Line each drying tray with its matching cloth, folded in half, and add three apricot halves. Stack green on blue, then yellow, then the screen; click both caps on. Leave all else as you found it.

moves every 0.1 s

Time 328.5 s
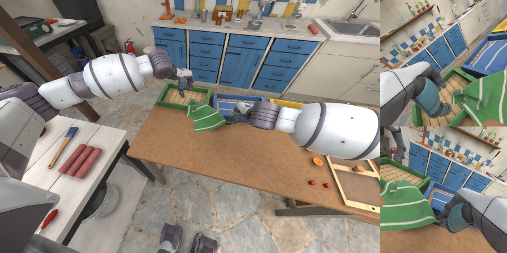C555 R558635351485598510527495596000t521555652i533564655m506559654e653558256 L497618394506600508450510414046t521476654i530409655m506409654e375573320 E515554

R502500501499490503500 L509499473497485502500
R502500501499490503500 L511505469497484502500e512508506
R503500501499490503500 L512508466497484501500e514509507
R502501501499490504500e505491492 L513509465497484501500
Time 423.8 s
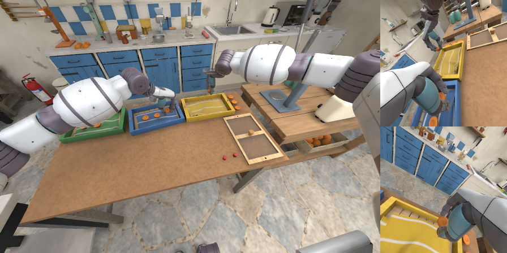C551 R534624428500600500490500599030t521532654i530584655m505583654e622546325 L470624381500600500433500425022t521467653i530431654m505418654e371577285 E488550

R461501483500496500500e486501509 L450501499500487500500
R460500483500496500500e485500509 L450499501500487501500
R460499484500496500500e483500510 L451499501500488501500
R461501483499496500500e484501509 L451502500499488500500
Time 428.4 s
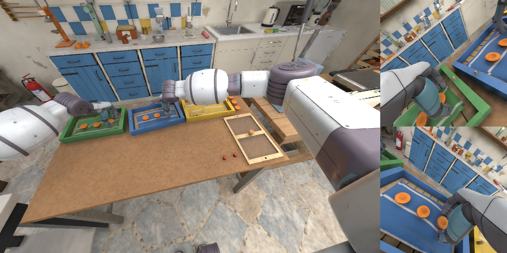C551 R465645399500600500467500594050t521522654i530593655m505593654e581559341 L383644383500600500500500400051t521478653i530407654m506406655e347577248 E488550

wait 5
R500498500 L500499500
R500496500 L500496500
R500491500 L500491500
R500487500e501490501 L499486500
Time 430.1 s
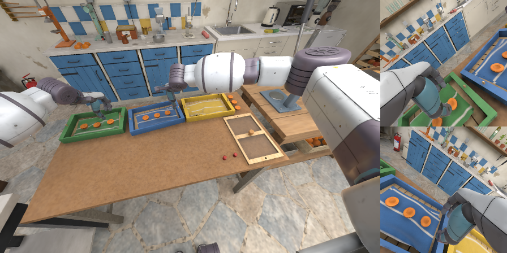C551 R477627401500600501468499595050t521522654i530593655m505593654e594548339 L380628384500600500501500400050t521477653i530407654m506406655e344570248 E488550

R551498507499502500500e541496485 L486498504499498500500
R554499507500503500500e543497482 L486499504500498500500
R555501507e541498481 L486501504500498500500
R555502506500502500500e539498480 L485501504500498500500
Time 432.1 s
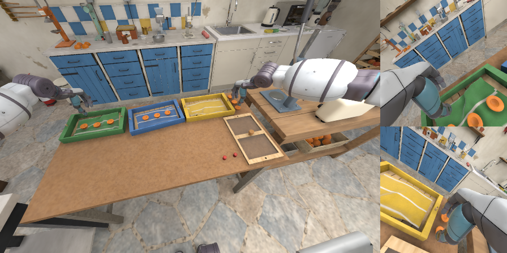C551 R578632412500600500481500598050t521522654i530593655m505593654e651546298 L348628393501600500516500401050t521477653i530407654m506406655e346569252 E488550

R514519502 L474500508500497500500
R512518501 L477500506500497501500
R507516501 L483500504
R504514501e498501502 L488500503
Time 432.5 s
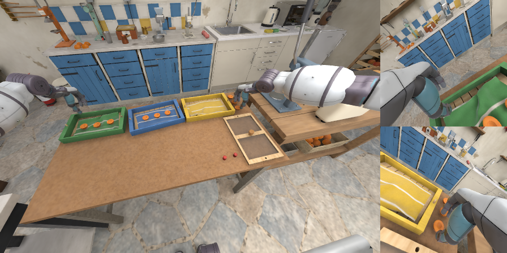C551 R583639412500600500481500598050t521522654i530593655m505593654e652548297 L339628395500600500519500402050t521477653i530407654m506406655e347569255 E488550

R500514500 L491500503500499500500
R500514500 L492500503
R500514499 L494501502500499500500
R500511500 L494500502
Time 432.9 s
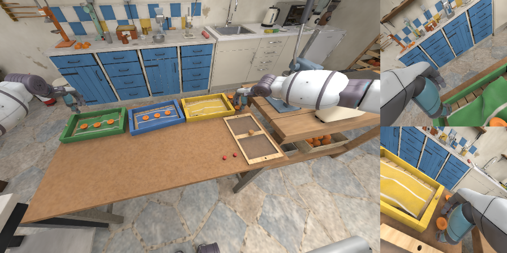C551 R584645413500600500481500598050t521522654i530593655m505593654e651549298 L336629396501600500520499402050t521477653i530407654m506406655e348569257 E488550

R500507500 L495499501
R500505500
hold
Rm501500500
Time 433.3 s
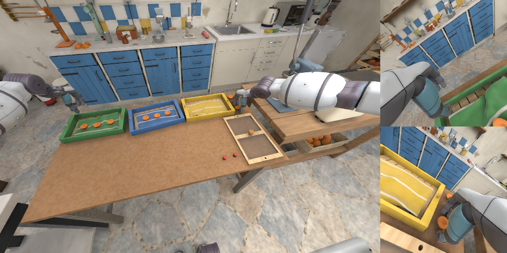C551 R583647413500600500481500598050t521522654i530593655m505593654e650550299 L334629397501600500521500402050t521477653i530407654m506406655e349569258 E488550

L500500500500499500500
hold
hold
hold
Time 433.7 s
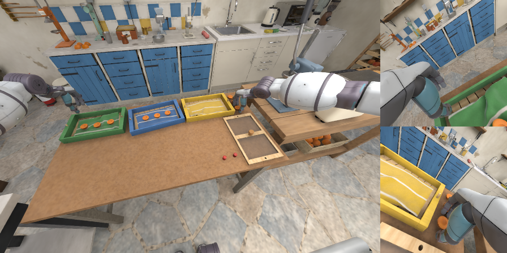C551 R583647413500600500481500598050t521522654i530593655m506593654e650550299 L334629397501600500522500402050t521477653i530407654m506406655e348569257 E488550

Rt501505499i500496500m500497500
Rt501507499i500494500m500495500
hold
Ri500494500m500495500
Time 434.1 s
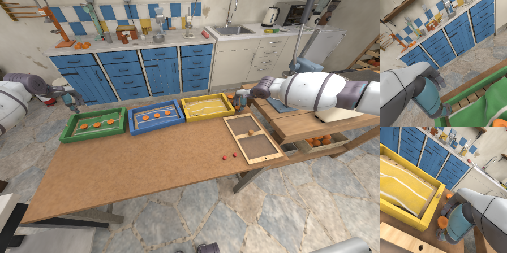C551 R583647413500600500481500598040t522528653i530588655m506589654e650550299 L334629397501600500522500402050t521477653i530407654m506406655e348569257 E488550

Rt500503500i500494500m500495500
Ri500494500m500495500
Rt500499500i500499500m500495500
Rt500498500m500495500
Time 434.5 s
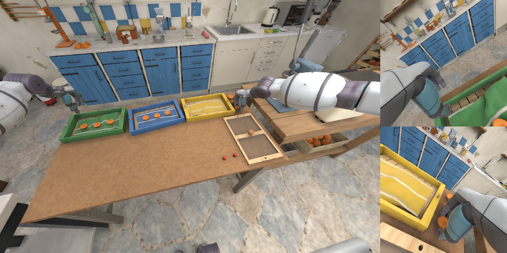C551 R583647413500600500481500598034t522529653i530583655m506583654e650550299 L334629397501600500522500402050t521477653i530407654m506406655e348569257 E488550

Rm500495500
Rt500503500i499497499m500501500
Rt500506499i499496499
Ri500496499m500501499
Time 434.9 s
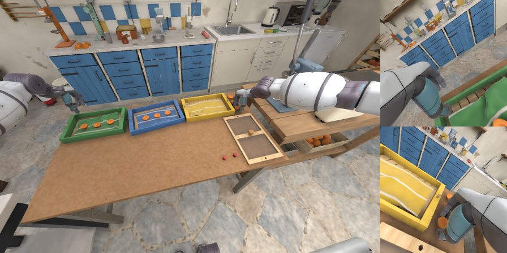C551 R583647413500600500481500598033t522529653i530582654m506582655e650550299 L334629397501600500522500402050t521477653i530407654m506406655e348569257 E488550

Rt500504500
Rm500499500
hold
hold
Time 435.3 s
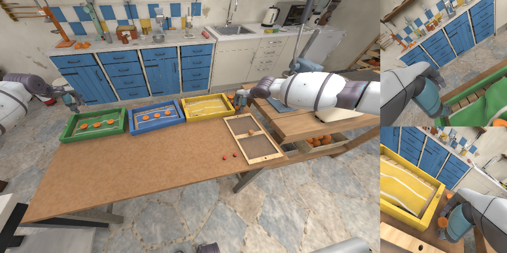C551 R583647413500600500481500598032t521529653i530582654m506582654e650550299 L334629397501600500522500402050t521477653i530407654m506406655e348569257 E488550

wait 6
R500499500
R500496500
R500490500
R500485500
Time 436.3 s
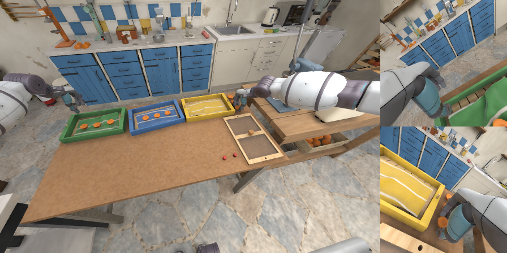C551 R583646413500600500481500598032t521529653i530582654m506582654e650550298 L334629397501600500522500402050t521477653i530407654m506406655e348569257 E488550

R500481500
R499478500
R497476500
R492474501e501490500
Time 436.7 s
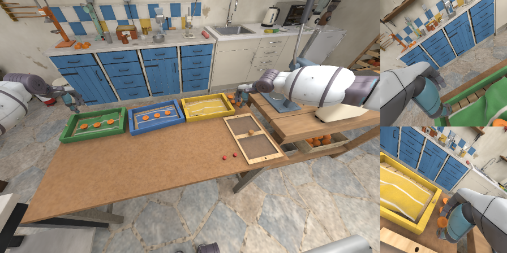C551 R583637413500600500481500598032t521529653i530582654m506582654e652548297 L334629397501600500522500402050t521477653i530407654m506406655e348569257 E488550

R487473501e498489504
R481471501
R473475501
R465483501
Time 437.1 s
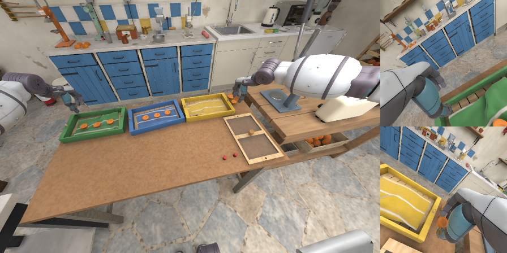C551 R576626413500600500481500598032t521529653i530582654m506582654e651544299 L334628397501600500522500402050t521477653i530407654m506406655e348569257 E488550

R456492502
R450497502e478499525
R446499502e474498528
R446499502t502503499e472499528
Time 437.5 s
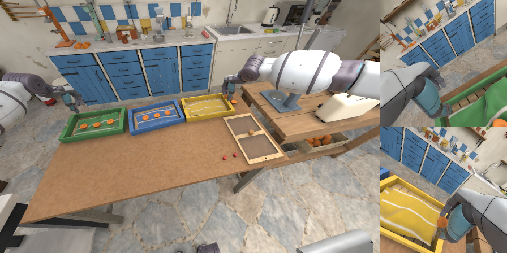C551 R557624414500600500481500598032t521529653i530582654m506582654e643543308 L334628396501600500522500402050t521477653i530407654m506406655e348569257 E488550

R446500502e471502527
R446500502e469502527
R446501502e467502527
R447501502e466503526
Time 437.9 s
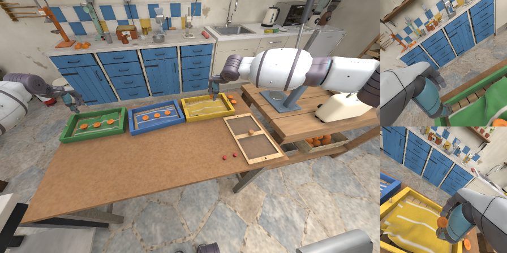C551 R536624415500600500481500598032t522529653i530582654m506581654e630544319 L334629397501600500522500402050t521477653i530407654m506406655e348569257 E488550

R452504501e469504522
R459509501e473506518
R470517501500500501500e477509514
R479523501e484512509
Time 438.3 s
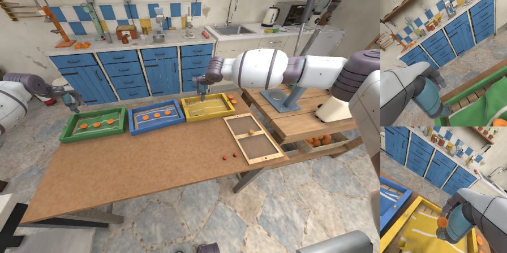C551 R519627415500600500481500598032t522529653i530582654m506581654e619546327 L334628397501600500522500402050t521477653i530407654m506406655e349569257 E488550

R487525501e488512506
R491524500
R495519500
R497516499
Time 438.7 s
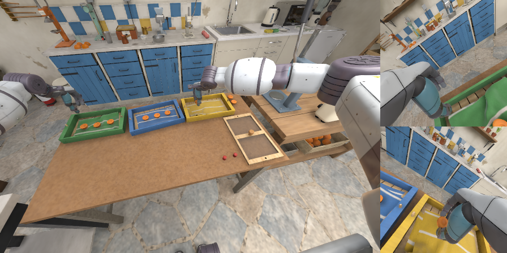C551 R515637415500600500481500598032t522529653i530582654m506581654e615551329 L334628397501600500522500402050t521477653i530407654m506406655e348569257 E488550

R499514500
R500513500 L500500500
R501512500
R501511500
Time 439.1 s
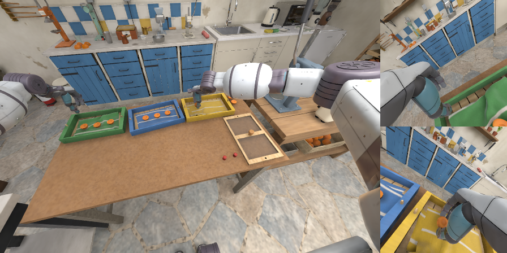C551 R514642416500600500481500598032t522529653i530582654m506581654e614554329 L334628397501600500522500402050t521477653i530407654m506406655e348569257 E488550

R500508500t499503500
R500504500
R500501500
hold
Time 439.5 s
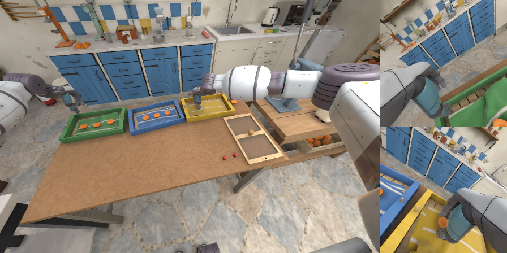C551 R514644416500600500481500598032t521529653i530582654m506581654e613555329 L334628397501600500522500402050t521477653i530407654m506406655e349569257 E488550

hold
hold
Rt501502500i500499500
Rt501500500i500499500
Rt500499500i500501500m500501500
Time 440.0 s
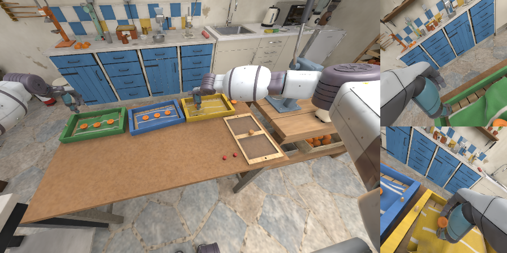C551 R514644416499600500481500598033t522529653i530582655m506581654e613556329 L334628397501600500522500402050t521477653i530407654m506406655e348569257 E488550

hold
Rt500499500i500501500m500502500
Rt500498500i500502500m500502500
Rt500495500i500505500m500505500
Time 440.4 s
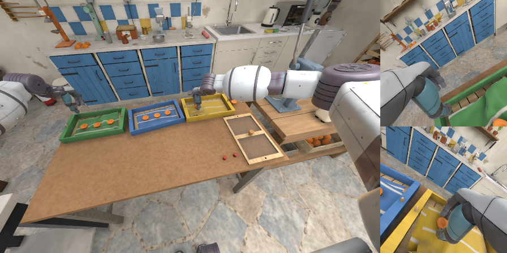C551 R514644416499600500481500598037t521527653i530584655m506584654e613555329 L334628397501600500522500402050t521477653i530407654m506406655e348569257 E488550

Rt500493500i500509500m500510500
Rt500496500
Rt500499500
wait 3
Ri500501500
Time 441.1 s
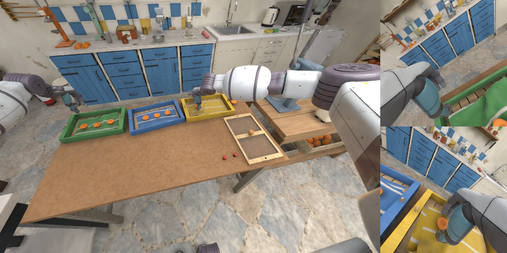C551 R514644416499600500481500598050t521523653i530593655m506593655e613555329 L334628397501600500522500402050t521477653i530407654m506406655e348569257 E488550

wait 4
R500499500
R500496500e500493501
R500491500e500492501
R499486500
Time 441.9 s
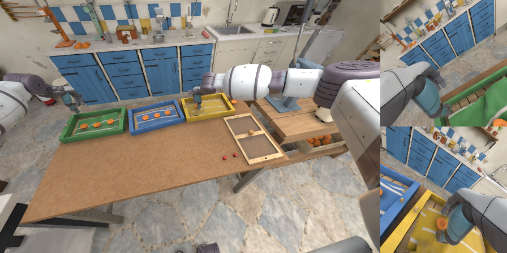C551 R514643416500600500481500598050t521523653i530593655m506593655e613554329 L334628397501600500522500402050t521477653i530407654m506406655e348569257 E488550

R500482500
R502479500
R506475501
R511474502
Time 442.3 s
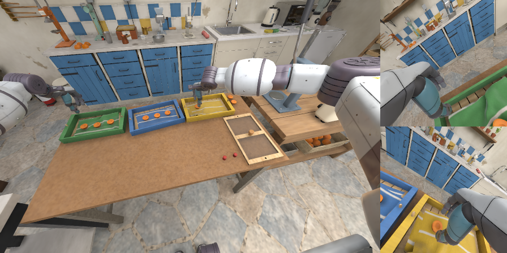C551 R515635416500600500481500598050t521523653i530593655m506593655e616551329 L334629397501600500522500402050t521477653i530407654m506406655e349569257 E488550

R519475504e514485493
R529479506500501500500e517486491
R539488508500502500500e522491487
R548496509e525496484
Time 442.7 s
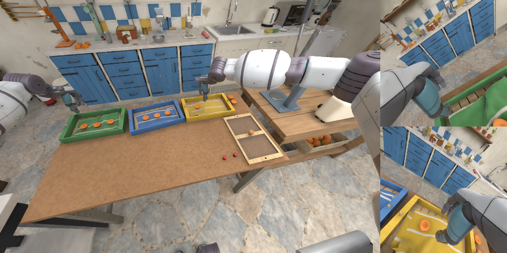C551 R526626418500600501482499598050t521523653i530593655m506593655e623546325 L334628397501600500522500402050t521477653i530407654m506406655e349569257 E488550

R553501510499502500500e526498482
R555501511500503500500e524499482
R554502511e523500482
R554502511500502499500e522500482
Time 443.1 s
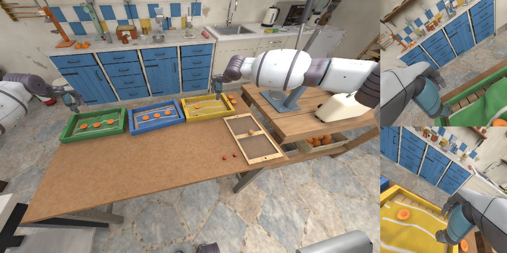C551 R547627422500600500485500599050t521523653i530593655m506593655e633545317 L334628397501600500522500402050t521477653i530407654m506406655e348569257 E488550

R554503511500502499500e520500483
R553502511500503500500e518499484
R551504510e516500485
R546508508500502500500e513502487
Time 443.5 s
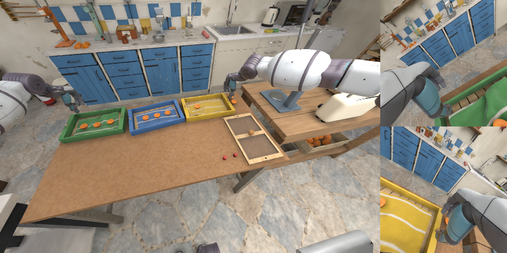C551 R568628426500600500488500599050t521523653i530593655m506593655e640545310 L334628397501600500522500402050t521477653i530407654m506406655e348569257 E488550

R535514507
R524519505
R515524503
R510522503500501499500
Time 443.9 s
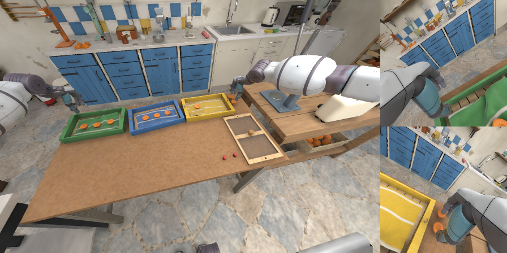C551 R579635428500600500489500599050t521523653i530593655m506593655e642548308 L334629397501600500522500402050t521477653i530407654m506406655e348569257 E488550

R506520501
R502516500
R501515499
R499513500
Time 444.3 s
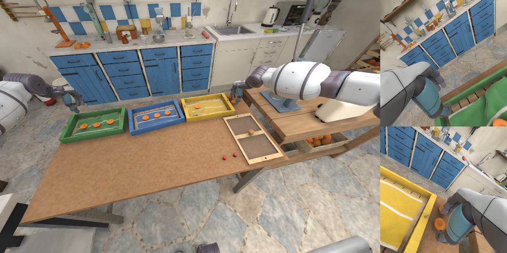C551 R581642428500600499490501599050t521523653i530593655m506593655e641551309 L334628397501600500522500402050t521477653i530407654m506406655e348569257 E488550

R500512500e497502503
R500511500
R501508500
R500505500 L500500500
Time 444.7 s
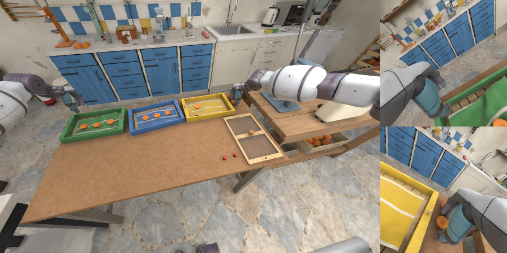C551 R581646428501600500490500599050t521523653i530593655m506593655e640552310 L334628397501600500522500402050t521477653i530407654m506406655e349569257 E488550

hold
R500501500
hold
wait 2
Rt500504500i500497500m500496500
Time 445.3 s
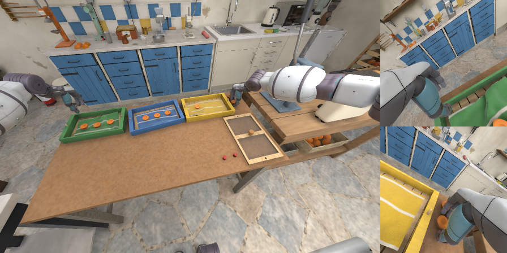C551 R581647428501600500490500599050t521523653i530593655m506593655e640552310 L334628397501600500522500402050t521477653i530407654m506406655e348569257 E488550

Rt500506500i500495500m500495500
Rm500495500
Rt500505500i500495500m500495500
Rt500504500i500495500m500495500
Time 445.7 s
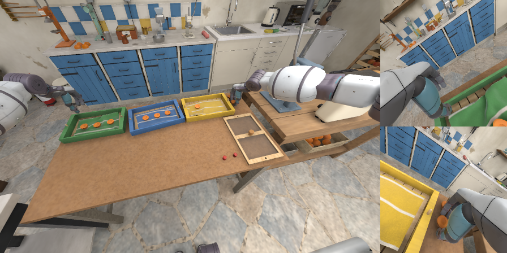C551 R581647428501600500490500599037t521529654i530587655m506586655e640552310 L334628397501600500522500402050t521477653i530407654m506406655e349569257 E488550

Rt500505500i500495500m500495500
Rt500505500i500498500m500495500
Rt500500499i499500500m500495500
Rt500502500i500498500m500499500
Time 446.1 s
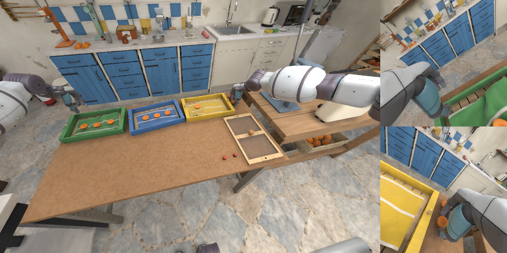C551 R581647428501600500490500599033t521530653i530585655m506581655e640552310 L334628397501600500522500402050t521477653i530407654m506406655e349569257 E488550

Rt500505499i500496499
Rt500506499i500497499
Rt500506499i500497499m500499499
hold
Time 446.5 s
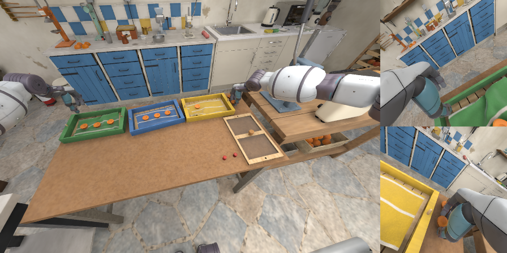C551 R581647428501600500490500599031t521532653i530585654m506582655e640552310 L334628397501600500522500402050t521477653i530407654m506406655e348569257 E488550

hold
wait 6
R500498500
R500496500
R500490500
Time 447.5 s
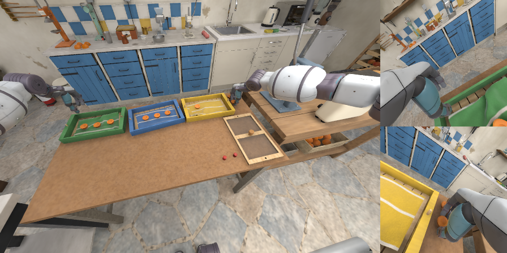C551 R581646428501600500490500599031t521532653i530584654m506582654e640552310 L334628397501600500522500402050t521477653i530407654m506406655e348569257 E488550

R500485500
R500480500
R499477500
R497474499
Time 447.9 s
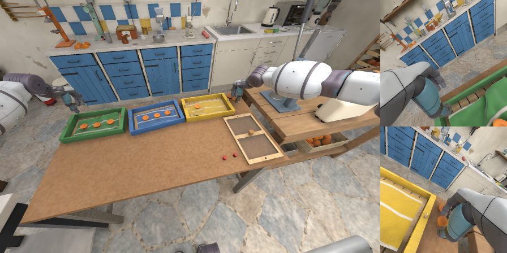C551 R581639428501600500490500600030t521532653i530584654m506582654e642549308 L334628397501600500522500402050t521477653i530407654m506406655e348569257 E488550

R493472499e503488498
R489471498500499500500e501487500
R482471497e499488502
R473477495500499500500e496492504
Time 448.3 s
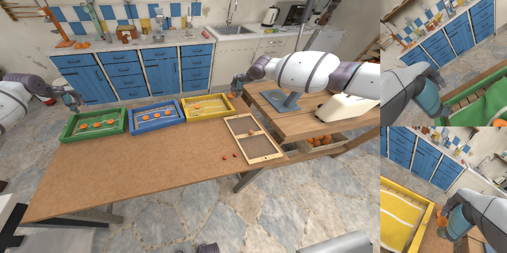C551 R577628427501600500489500599030t521532653i530584654m506582654e642545308 L334628397501600500522500402050t521477653i530407654m506406655e348569257 E488550

R462486493500498500500e491496509
R453493493500497500500e486497514
R447498491499497500500e483499516
R446501490499497500500e481501517
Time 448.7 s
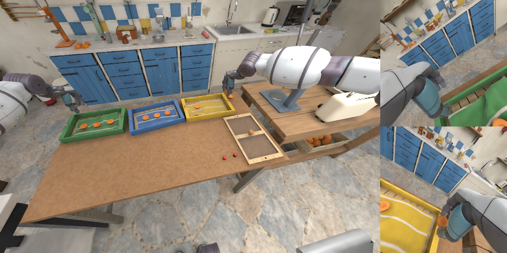C551 R560624424501600500486500599030t521532653i530584654m506582654e638543313 L334628396501600500522500402050t521477653i530407654m506406655e348569257 E488550

R445499490500496501500e480501517
R450503491e479502517
R455507492500497501500e480504516
R467515494
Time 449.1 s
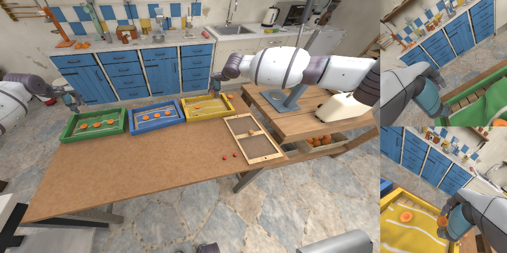C551 R539625421500600500482500598030t521532653i530584654m506582654e629545320 L334628397501600500522500402050t521477653i530407654m506406655e349569257 E488550

R478523496500498500500
R487525498
R491525498t501504499
R496521499
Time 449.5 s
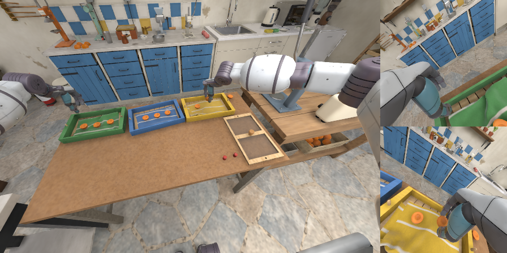C551 R532634420500600500480500598030t521532653i530584654m506582654e625549323 L334628396501600500522500402050t521477653i530407654m506406655e348569257 E488550

R498517500e496505502
R499514500
R499513500
R500514499
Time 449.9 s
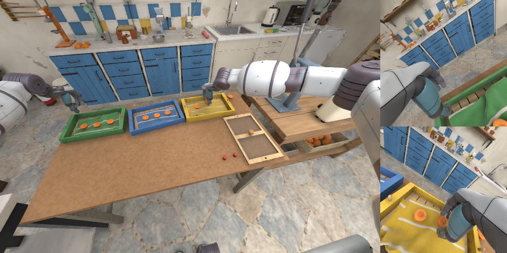C551 R532640420500600500480500598030t522532653i530584654m506582654e623551324 L334628397501600500522500402050t521477653i530407654m506406655e348569257 E488550

R501512500
R501508500
hold
R500501500
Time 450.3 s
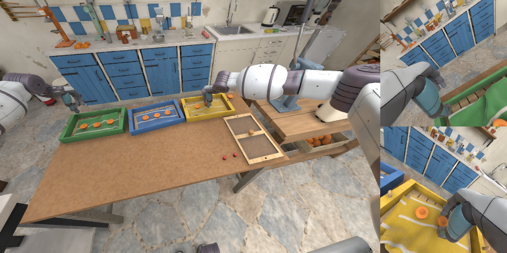C551 R532644420500600500480500598030t522532653i530584654m506582654e623553324 L334628397501600500522500402050t521477653i530407654m506406655e348569257 E488550

hold
hold
Rt500502500i500498500
Rt501500500i500499500m500499500
Rt500499500i500501500m500501500
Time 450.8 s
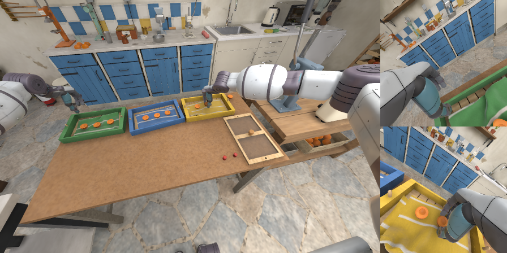C551 R532644420500600500480500598031t522531653i530585655m506582654e623553324 L334628397501600500522500402050t521477653i530407654m506406655e348569257 E488550

hold
Rt500499500i500502500m500502500
Rm500502500
Rt500495500i500505500m500505500
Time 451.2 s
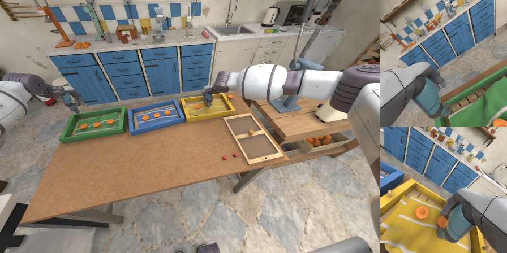C551 R532644420500600500480500598035t522530653i530587655m506584654e623553324 L334628397501600500522500402050t521477653i530407654m506406655e348569257 E488550

Rt500492500i500508500m500509500
Ri500506500m500508500
Ri500502500
Rt500499500
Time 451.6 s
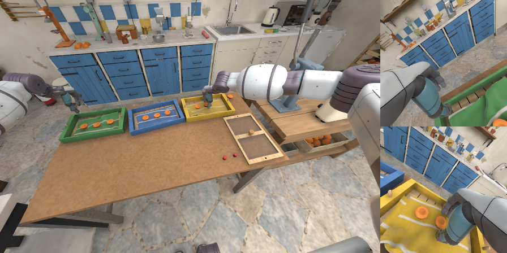C551 R532644420500600500480500598050t521523653i530593655m506593654e623553324 L334628397501600500522500402050t521477653i530407654m506406655e348569257 E488550

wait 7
R500499500
R500497500
R500492500
R500487500
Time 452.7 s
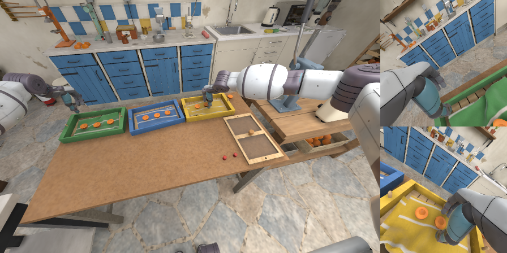C551 R532643419500600500480500598050t521523653i530593655m506593654e623553323 L334628397501600500522500402050t521477653i530407654m506406655e348569257 E488550

R500482500
R501479501e503488499
R503477502e503486499
R507475504500501500500
